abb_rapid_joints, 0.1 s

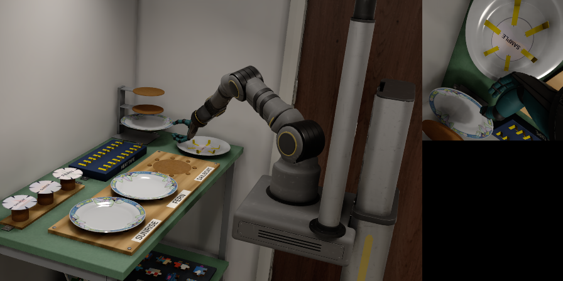R joints 30 61 -23 68 84 35 91, 589 -403 63, 97 -21 -14, -14 3 -99, 31, tips 12 18 104, 18 61 105, 3 61 105. Torso joints 539. Base. Camera -153 1400 731, 30 -89 -34, -94 -34 8
MoveAbsJ [30.4,61.2,-23.1,68.2,83.8,35.2,91.3], vmax, fine, tool0;
g_MoveTo 30.6;
Set_thumb [12.3,17.9,104.2];
Set_index [17.5,61.3,105.4];
Set_middle [3.3,61.0,105.4];
Set_torso [538.9];
Set_base [0.0,0.0,0.0];

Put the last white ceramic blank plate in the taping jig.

MoveAbsJ [30.3,61.6,-23.0,67.8,83.8,35.0,91.6], vmax, fine, tool0;
g_MoveTo 31.0;
Set_thumb [11.8,18.0,104.6];
Set_index [17.3,61.9,105.4];
Set_middle [3.0,61.4,105.5];
